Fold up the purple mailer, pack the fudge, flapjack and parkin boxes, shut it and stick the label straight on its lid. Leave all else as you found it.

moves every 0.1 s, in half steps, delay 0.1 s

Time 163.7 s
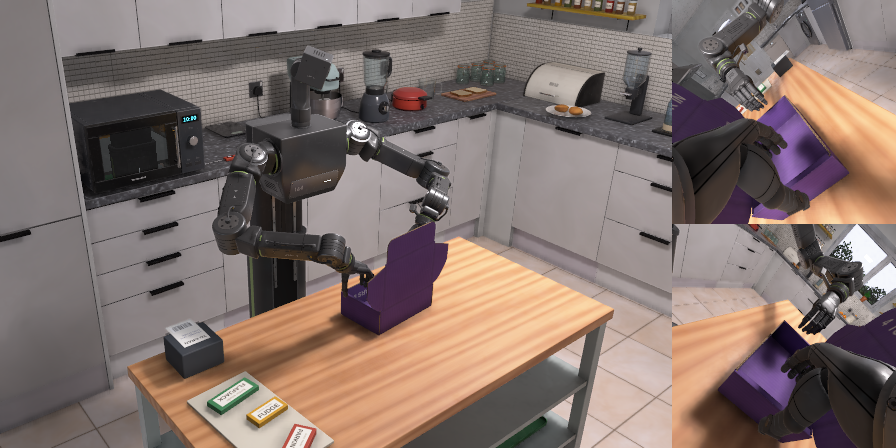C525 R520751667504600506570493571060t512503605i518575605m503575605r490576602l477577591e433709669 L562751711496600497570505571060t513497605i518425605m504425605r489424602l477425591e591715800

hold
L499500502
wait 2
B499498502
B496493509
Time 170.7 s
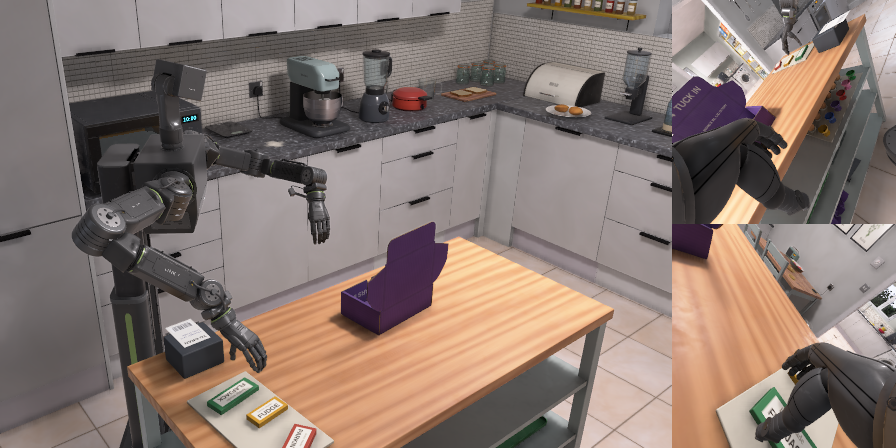C525 R451761592500600501591500458071t512497604i518581605m503581605r489581602l477581590e370671594 L490751750500600494481505598060t513497605i518425605m504425605r489424602l477425591e433715825

R459506427498548501500e475514508
R469504447498534501500
R483502472500520500500
hold
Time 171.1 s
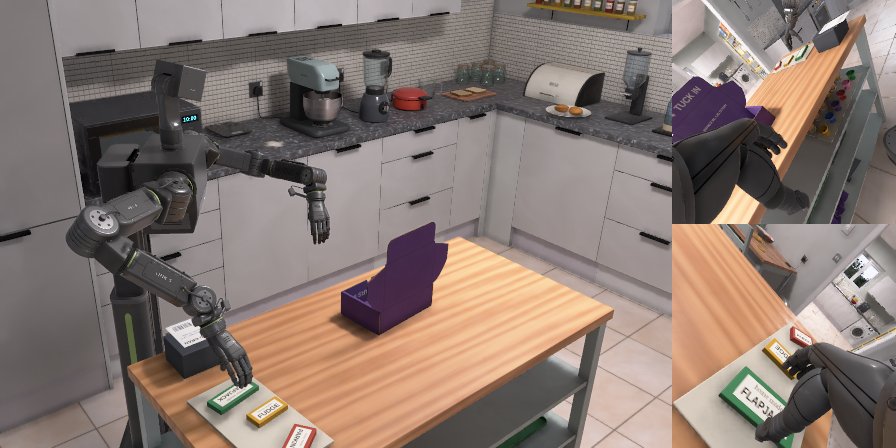C525 R445762581500600500578500437072t512497604i518582605m503582605r489582602l477581590e366673595 L489751750500600495481505598060t513497605i518425605m504425605r489424602l477425591e433715825

R498498499
hold
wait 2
R499528502t500502500i500498500m500498500r500498500l499500500
R497558503t500505501i500496501m500499500r500496500l500498501
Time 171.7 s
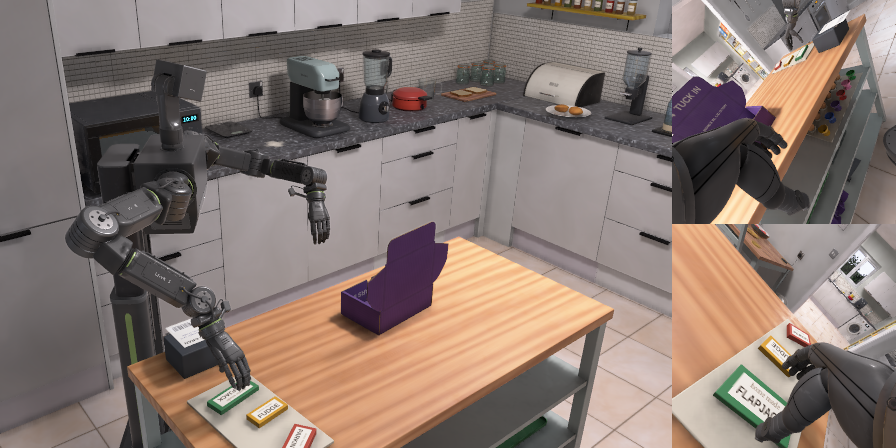C525 R444762580500600500577500436072t512497604i518582605m503581605r489582602l477580590e366674595 L489751750500600495481505598060t513497605i518425605m504425605r489424602l477425591e433715825

R497576505t500502500i500497500m500499500r500498500
R497574503t500502500r500498500
R497550503t500506500i500497500m500498500
R497526503t500499500i500499500m501500500
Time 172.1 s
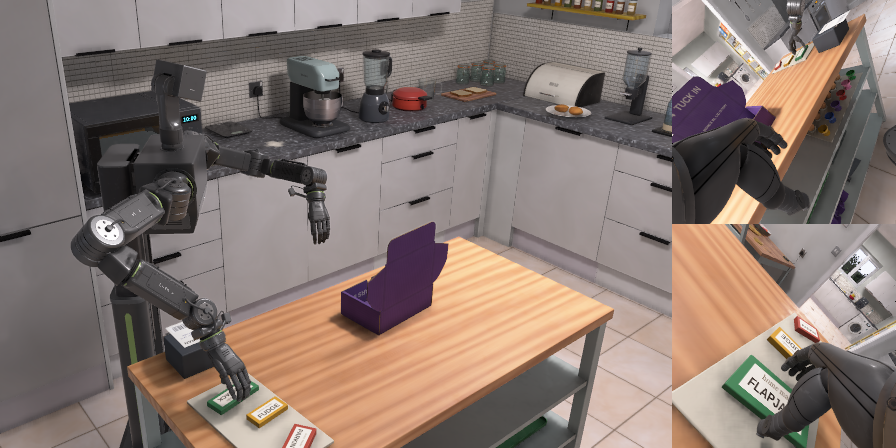C525 R444773580500600500577500436066t513500605i518578605m503580605r489579602l477579590e369679594 L490751750500600495481505598060t513497605i518425605m504425605r489424602l477425591e433715825

Rt500505500i500496500m500498500
Rt500500499i500498500r500498500l500498501
Rt500506500i500493500m500492500r500492500l500493501
R498500501t500510500i500489500m500488500r500488500l500488501
